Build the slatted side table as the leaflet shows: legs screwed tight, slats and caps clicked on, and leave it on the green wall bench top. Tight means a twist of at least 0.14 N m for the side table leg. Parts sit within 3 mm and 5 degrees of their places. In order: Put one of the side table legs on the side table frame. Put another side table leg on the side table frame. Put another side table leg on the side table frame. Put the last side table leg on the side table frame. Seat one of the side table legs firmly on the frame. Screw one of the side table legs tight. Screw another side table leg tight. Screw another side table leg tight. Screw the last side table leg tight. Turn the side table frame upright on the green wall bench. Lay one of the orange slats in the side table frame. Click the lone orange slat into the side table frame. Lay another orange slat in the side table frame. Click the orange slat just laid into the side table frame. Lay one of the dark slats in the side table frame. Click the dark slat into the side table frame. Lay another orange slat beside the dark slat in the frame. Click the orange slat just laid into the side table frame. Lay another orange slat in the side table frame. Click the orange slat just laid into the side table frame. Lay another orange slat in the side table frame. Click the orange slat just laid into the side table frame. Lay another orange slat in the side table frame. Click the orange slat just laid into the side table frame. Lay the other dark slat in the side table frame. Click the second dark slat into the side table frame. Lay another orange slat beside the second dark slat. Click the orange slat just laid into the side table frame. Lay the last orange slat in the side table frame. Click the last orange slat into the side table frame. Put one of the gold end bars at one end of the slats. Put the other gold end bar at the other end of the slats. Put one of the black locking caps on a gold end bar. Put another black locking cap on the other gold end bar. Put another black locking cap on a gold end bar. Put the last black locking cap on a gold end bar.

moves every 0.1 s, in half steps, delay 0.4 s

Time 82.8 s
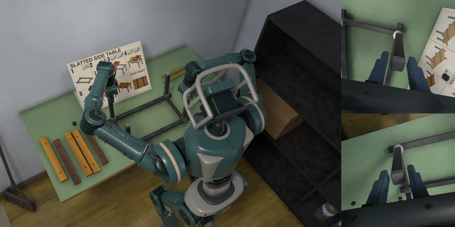C554 R538803490500600500415500448033e605759521 L440804485501600500448500585033e438743411

R500500500500500500467 L500500500500500500467
hold
hold
hold
hold
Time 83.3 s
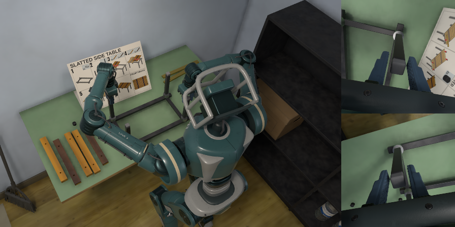C554 R538805490500600500415500448033e605760521 L440805485501600500448500585033e438744411

hold
R500500500500516500500 L500500500500518500500
R500500500500554500500 L500500500500560500500
R500500500500586500500e506488500 L500500500500598500500
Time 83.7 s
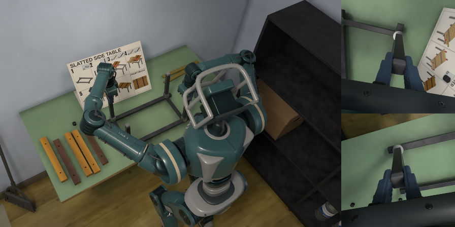C554 R538805490500600500415500448019e605760521 L440805485501600500448500585020e438744411

R501500501500600500500 L500500500500614500500
R501500501500604500500 L500500500500616500500
R500500500500604500500 L500500503501616499500
R500500500500604500500e503486497 L500500503501618499500e497508503
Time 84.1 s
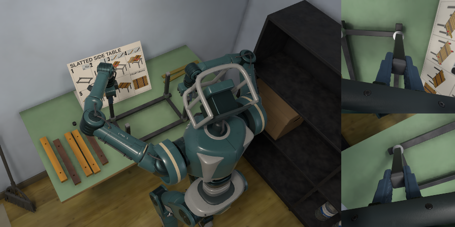C554 R538805490500600500404500471019e605760521 L440805485500600500473500596020e437744411

R501500501500604500500 L500500500499618499500
R501500501500602500500 L500500500499616499500
R501500501500602500500 L500500500500616497500
R501500499500602500500e504486499 L500500500499618499500
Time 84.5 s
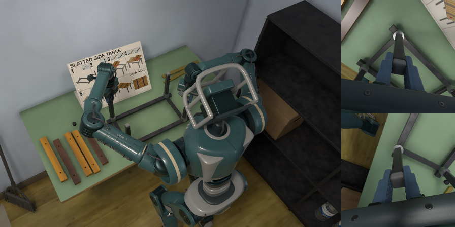C554 R538805490500600500410500543019e606758521 L440805485500600500553500585020e436747411

R501500499500604500500 L503500500499618499500
R501500501500604500500 L503500500499616499500e500504500
R501500501500604500500 L503500500499616499500
R501500501500604500500 L503500500499618499500
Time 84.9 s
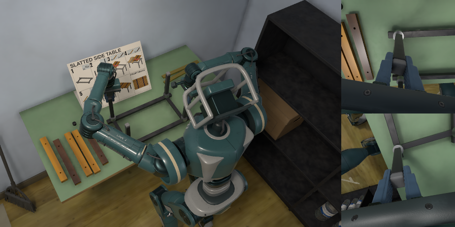C554 R538805490500600500462500593019e606755521 L439805485500600500599500517020e436749411

R500500500500602500500e503482497 L501500499499616499500
R500500500500602500500 L501500499499618499500
R500500500500602500500 L503500500499618499500
R500500500500604500500 L503500500499616499500e500502503
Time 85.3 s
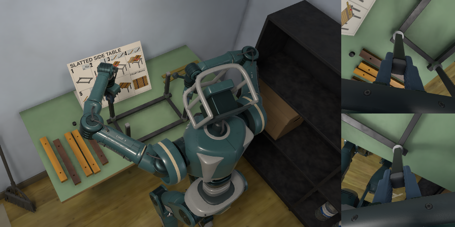C554 R538805490500600500535500593019e606753520 L439805485499600500578501437020e436750411

R500500500500604500500 L503500500499616499500
R500500500500604500500 L501500499499618499500
R500500500500602500500 L501500499499616499500
R500500500500602500500e504482496 L501500499499616499500
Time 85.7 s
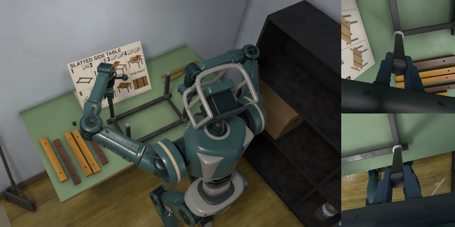C554 R538805490500600500589499545019e607750519 L439805486499600501505501400020e435753411

R500500500501604501500 L501500499499618499500
R500500500501586501500 L501500499499598499500
R500500500500548500500 L501500499497556500500
R500500500500516500500
